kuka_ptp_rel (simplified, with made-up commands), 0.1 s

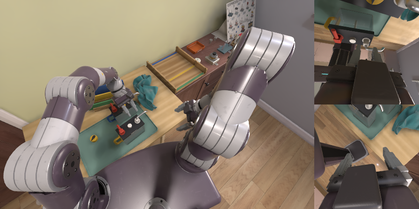R joints 50 -1 40 129 48 42 -165, 243 -234 1131, 20 54 -82, 94 -35 0, 94. L joints -22 25 48 60 -158 -68 -150, 384 -27 1110, -42 -20 -88, 35 -94 5, 35. Torso joints 890. Base. Camera 6 -26 1751, 49 -19 -85, -36 -93 0

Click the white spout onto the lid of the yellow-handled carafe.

L: PTP_REL {A1 0.89, A2 4.62, A3 -2.14, A4 -2.84, A5 1.01, A6 -4.23, A7 -0.64}
